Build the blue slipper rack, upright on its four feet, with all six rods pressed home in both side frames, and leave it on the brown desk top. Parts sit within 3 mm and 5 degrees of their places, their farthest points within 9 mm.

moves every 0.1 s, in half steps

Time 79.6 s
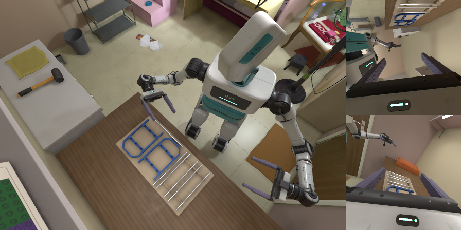C565 R488727355551507414420467450128e506764447 L589719280411507545455499411128e680741312

hold
B500500498
B500500494
B500500488
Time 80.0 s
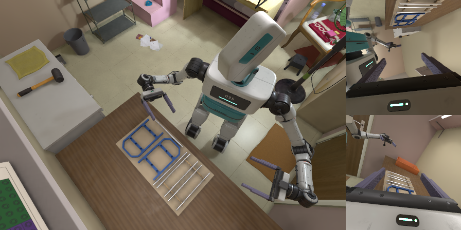C565 R488727356550507414419467451128e506764448 L587719280412507546454499411128e679741311

B500500482
B500500476
B500500471
R500500502 L498500500 B500500465
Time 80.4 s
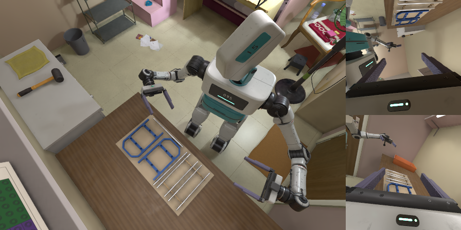C565 R485727363544507411416467456128e510764454 L579719280415507552448499415128e673741305

B500500460
B500500455
B500500450
B500500445
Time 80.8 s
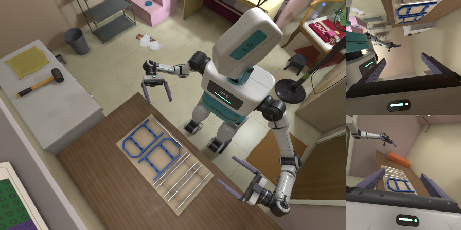C565 R481727378531507405411467468128e519764464 L563719283423507563437499423128e659741294

B500500441
B500500437
B500500433
B500500430
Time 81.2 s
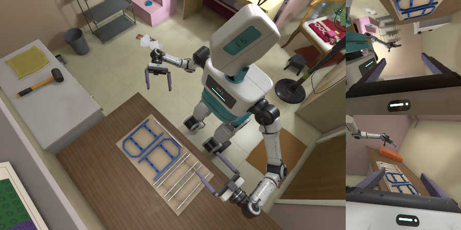C565 R479727403509507401406467489128e533764477 L538719291439507579421499439128e637741283

R500500502 L498500502 B500500427
L498500502500500500500 B500500424
L500500500 B500500422
B500500420
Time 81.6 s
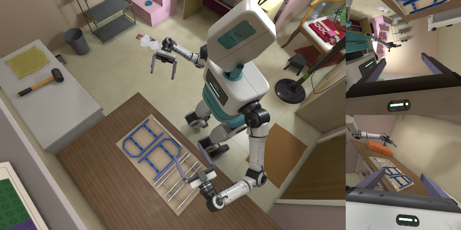C565 R484727429486507401406467511128e553764488 L513719307460507591409499460128e608741275

B500500418
B500500418
B500500417
L500500500 B500500417
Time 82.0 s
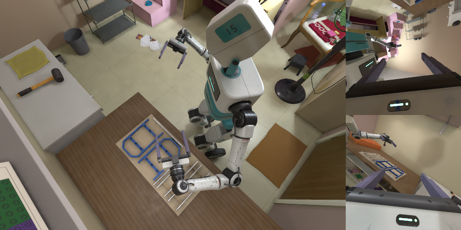C565 R493727452464507407411467532128e577764495 L495719327481507598402499481128e576741274

B500500417
B500500418
B500500419
B500500421
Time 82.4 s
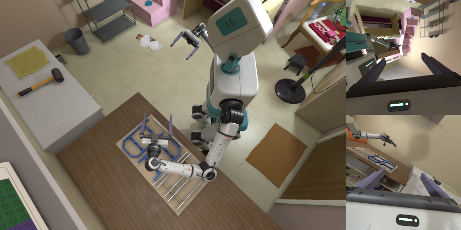C565 R510727475441507419422467554128e602764495 L480719353507507599400499507128e545741282

B500500423
B500500425
B500500427
B500500430
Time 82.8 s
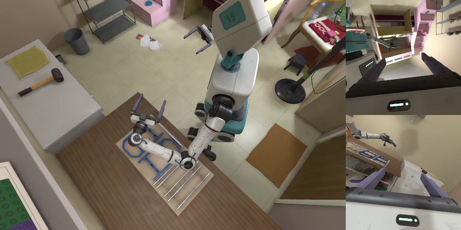C565 R530727492424507435437467570128e624764489 L472719380530507595405499530128e519741296

B500500434
B500500438
B500500443
R498500500 B500500447
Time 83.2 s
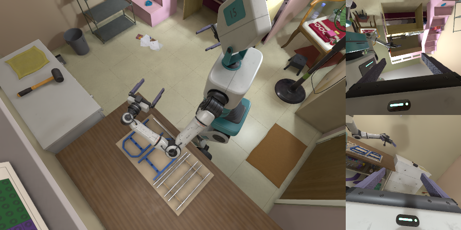C565 R551727502412507453454467582128e641764481 L471719406550507587413499550128e500741311

L500500498 B500500451
B500500456
B500500461
B500500467
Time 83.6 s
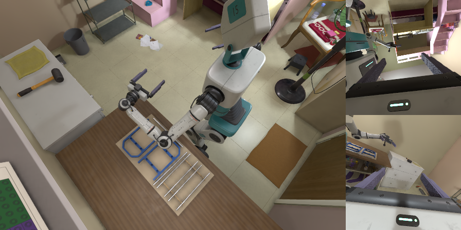C565 R565727506406507465465467588128e652764473 L473719421561507579421499561128e489741325

B500500472
B500500478
R498500500 B500500484
L498500498 B500500490
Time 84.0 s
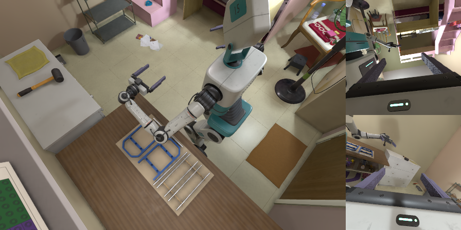C565 R572727508404507471471467590128e657764468 L474719429565507575424499566128e484741332

B500500495
B505500499
B515500500
B528500500
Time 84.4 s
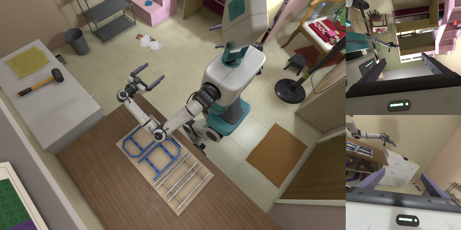C565 R569727510404507472471467590128e655764470 L471718432565507575425499566128e481741335

B539500500
B549500500
B556500500
B560500500
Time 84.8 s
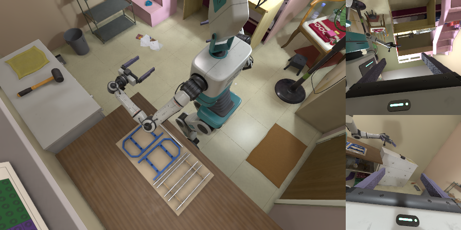C565 R552727526404507472471467590128e640764484 L455719447565508575425499566128e466741349

B562500500
B561500500
B557500500
R500500498 B551500500
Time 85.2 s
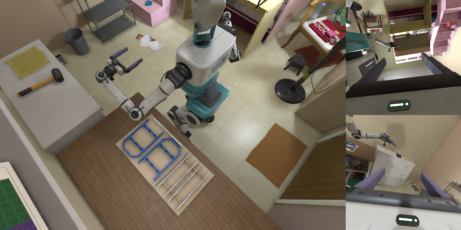C565 R533727544404507471471467590128e620764502 L435719465566508575425499566128e446741367

B543500500
B533500500
B522500500
B510500501
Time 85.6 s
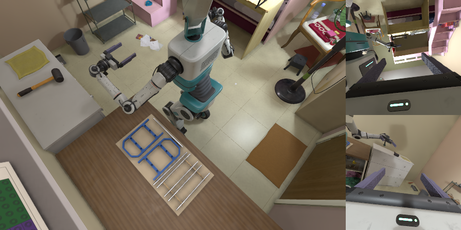C565 R523727553404507471471467590128e609764513 L425719474566507575425500566128e434741378

B501500503
B499500508
B499500514
B500500521
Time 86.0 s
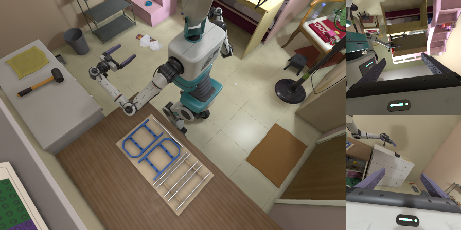C565 R520727552405507468468467589128e607764514 L425719470563507577423499563128e436741375

L500500498 B501500528
R498500500 B501500535
B500500540
B500500545
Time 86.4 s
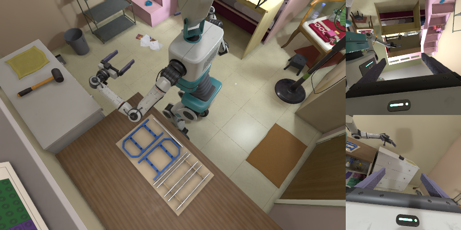C565 R507727549410507458458467585128e599764521 L422719457554507584416499554128e444741365

B500500551
B500500557
L500500498 B500500561
B500500565
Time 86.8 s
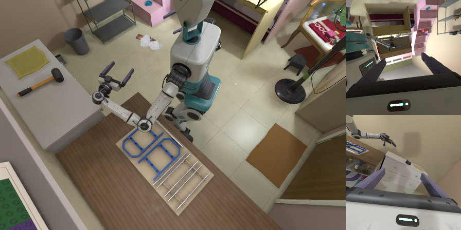C565 R491727543417507444445467577128e585764530 L422719438540507591408499540128e459741349

B500500569
B500500572
B500500575
R498500500 L500500500500498500500 B500500578
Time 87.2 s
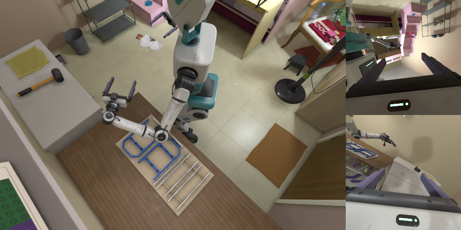C565 R468727527434507425428467561128e564764538 L427719408516507599401499516128e482741333

B500500580
R500500500500500500500 B500500581
B500500582
B500500582
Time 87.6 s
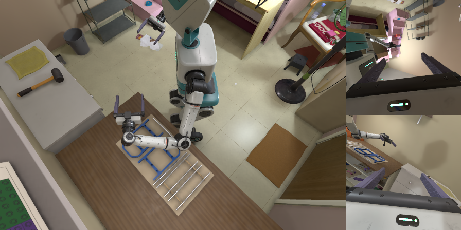C565 R449727506455506411415467540128e540764541 L440719381489507599401499489128e512741322

B500500582
B500500581
B500500580
B500500578
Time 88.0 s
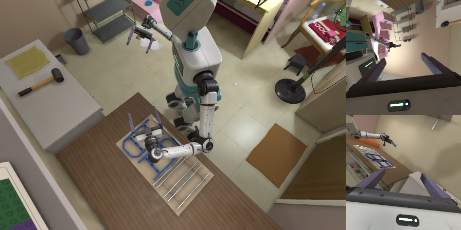C565 R437727481479507402407467518128e516764537 L459719357465507593406499465128e544741319

B500500576
B500500573
B500500569
L500500500500502500500 B500500565
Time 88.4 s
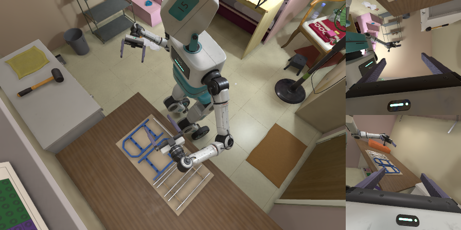C565 R431727457501507400406467497128e495764529 L480719341445507583417499445128e573741323

B500500561
B500500557
B500500552
B500500546
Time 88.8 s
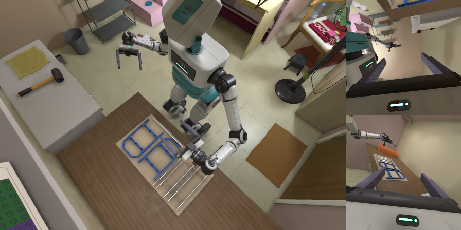C565 R430727440517507402407467482128e480764520 L497719333433507574426499433128e593741330

R500500502 L498500502 B500500540
B500500535
B500500529
B500500522
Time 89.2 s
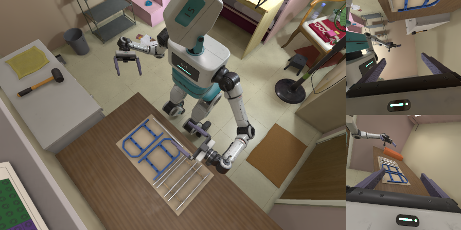C565 R432727427528507404410467471128e472764512 L510719329425507566434499425128e606741337

R500500502 B500500516
L498500500 B500500509
hold
hold
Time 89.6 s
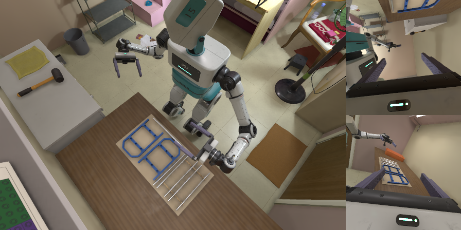C565 R432727425530507405411467469128e470764510 L512719328423507564436499423128e609741339

hold
hold
R505506491502500500495 L499504496500496498495
R511512479506498501479 L495510491500492496481
R519522462510496501500 L492520485501486492500
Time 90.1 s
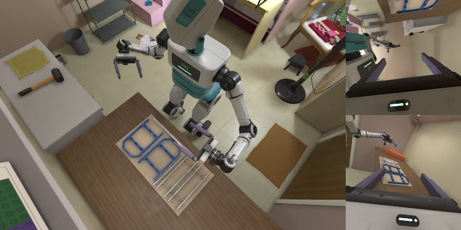C565 R433728423530508405411467469128e470764510 L512719327422508562437500422128e609741339

R527534445514494502462 L489528476499480488462
R533542429516494502500 L488536470500474484500
R538548420520494502478 L484540468500470484460
R540550418522492503500 L482542466500468482500
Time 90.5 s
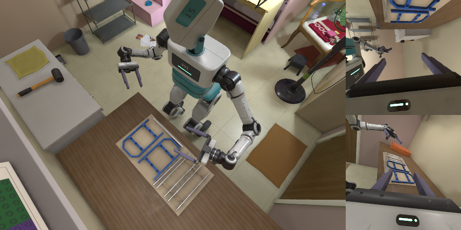C565 R441737407535521409413471460066e466764508 L509727321413518546454507411128e616740342

R538550418520492502478 L484542464502468482500
R538550418520494504500e461504459 L484544464502468482460
R540550418522494505484e460504449 L482544464500468482460
R544548421522492503500e461502443 L484542464500470482460
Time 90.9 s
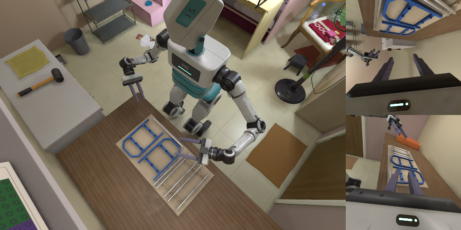C565 R449747391540533415416475451033e458765499 L506736314408528527476512404071e621738345

R550546424520492502495e466504435 L484542464500470482460
R557542426522494503500e474506430 L484544466500468482478
R565538431522494503500e481504423 L486544466500468482495
R573536434522492503500e488504418 L488542464500468482500
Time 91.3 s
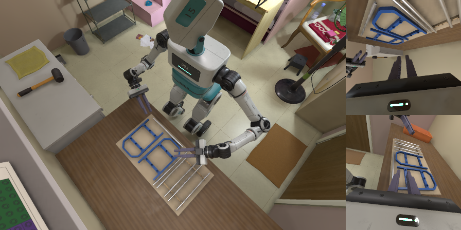C565 R463758373544549425421483442023e452765484 L502747305410543502504514401016e625732344

R576534437522492503500e497504413 L490540465500468482500
R578532439522492503500e503500408 L490538467500468482500
R578532439522492503500e510496406 L492538467500468482500
R574534441520492502500e515494411 L492540467502468482500
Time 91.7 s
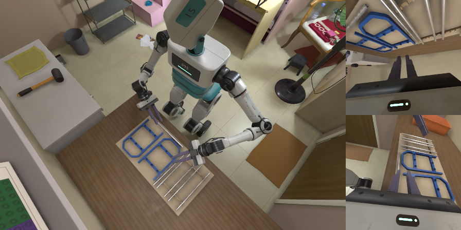C565 R480765359548562438425491434023e452765464 L499756298419555481530512405016e623728340

R569534446520494502500e520492420 L490540465502468482500
R558532457516494502500 L490540465500468482500
R545528465512496501500 L492540465500468482500
R527522477508498501500 L492538467500470484500
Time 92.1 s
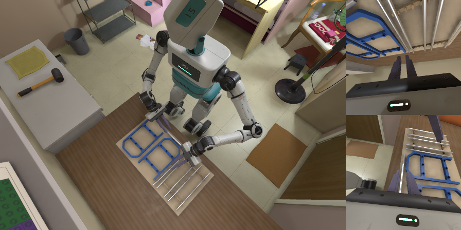C565 R494773349549570448428499430023e456763449 L497765290434566464553507415016e612737337

R516514486504498500500 L492536471500472484500
L495532477500478486500
R502500498 L496528481499482490500
L497520488499488494500
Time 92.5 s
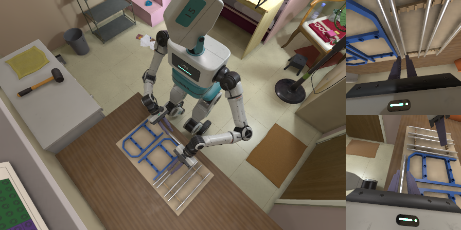C565 R496774347549571450429500430023e457763447 L496772284448572454567501426016e601743336

L497512492500492496500
hold
hold
hold
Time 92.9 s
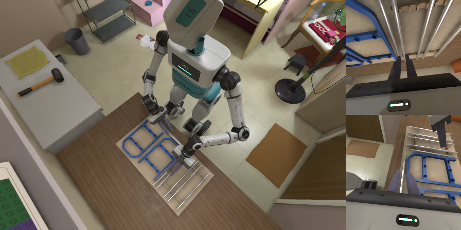C565 R496774347549571450429500430023e457763447 L496773283451573452570500429016e598744336

R500520498
R501538494
R500540496
R502532498
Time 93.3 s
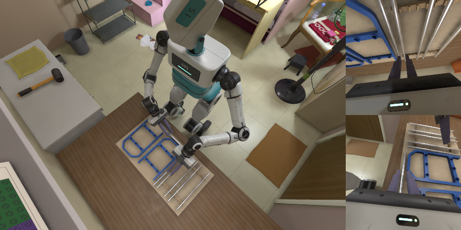C565 R496780346549571450429500430023e458764448 L496773283451573452570500429016e598744336

R502524500
R500516500e509506505
hold
L500502500
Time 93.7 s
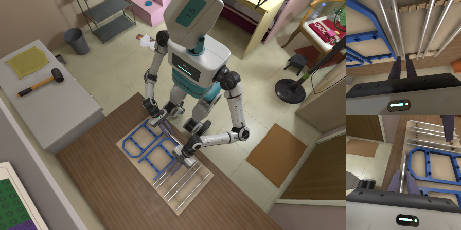C565 R496784346550571450429500430023e460765450 L496773284451573452570500429016e598744336

hold
R500506502502500500477
hold
hold
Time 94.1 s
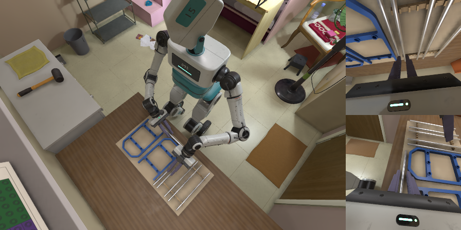C565 R496784346550571450429500430013e459765450 L496774283451573452570500429016e598744336

hold
hold
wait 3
R500496500
R498484500
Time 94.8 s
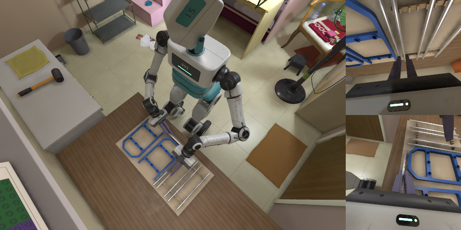C565 R496783346550571450429500430008e459765449 L496774283451573452570500429016e598744336

R491460495500498502500
R479442487495496505500
R464434479490490513500
R449434474483484522500e464464465
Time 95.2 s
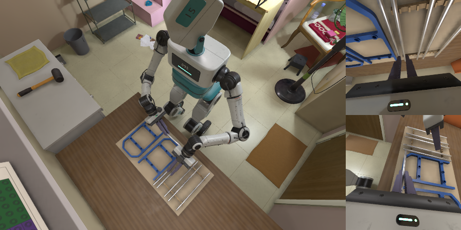C565 R490770343547572449433491426008e454760444 L496774283451573452570500429016e598744336

R439434470481480526500e462460467
R439434468481480526500
R439436468483482526500
R445442471482482528500
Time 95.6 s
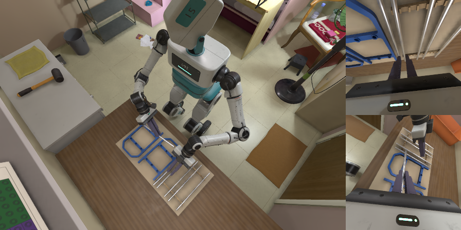C565 R477756336540573445450468420008e445750436 L496774283451573452570500429016e598744336

R456456478482480528500
R471472486482478530500
R485486492474464545500e481484504
R493496495468448565500e478486511
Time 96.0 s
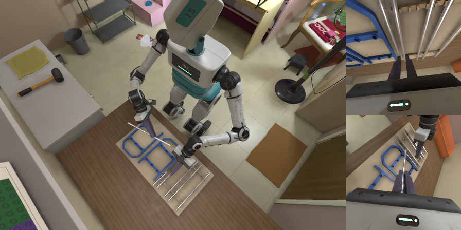C565 R471751333533574441476446419008e440743435 L496774283451573452570500429016e598744336

R494500497469442573500e474482513
R494500497471440573500
R494500497475438573500
R494500499479440576500
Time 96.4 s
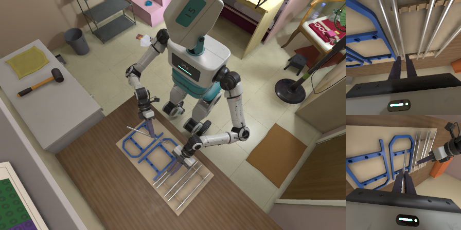C565 R470751332517574435554438443008e433738437 L496774283451573452570500429016e598744336

R494500499482442578500
R494498497485444575500e480468500
R490496483491456557500
R485496462495472542500
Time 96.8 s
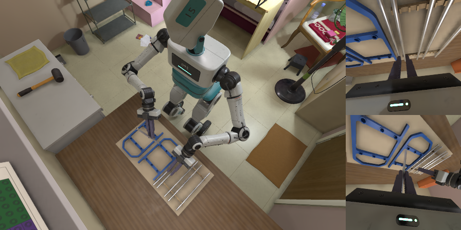C565 R468750330505573431593472476008e429731437 L496774284451573452570500429016e598744336

R476494433496480534500
R469492411496482532500
R465494409498482530500e527466447
R467500421499484528500
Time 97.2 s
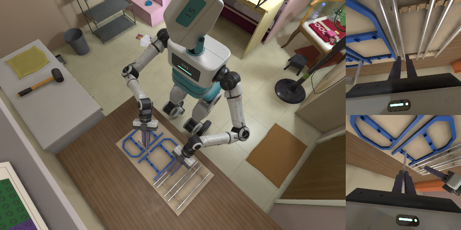C565 R462749313498572430599492489008e433723426 L496774283451573452570500429016e598744336

R476504447498490518500
R485506472
R493506491
hold
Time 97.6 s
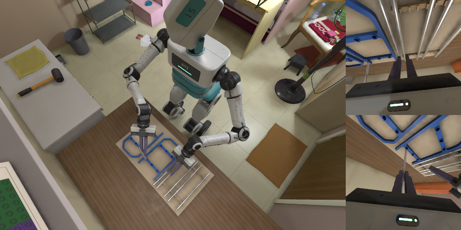C565 R459750306496571430600500494008e436720422 L496774283451573452570500429016e598744336

R500500500
hold
R502500500
R504504502
R503510504498500500500
R501512504
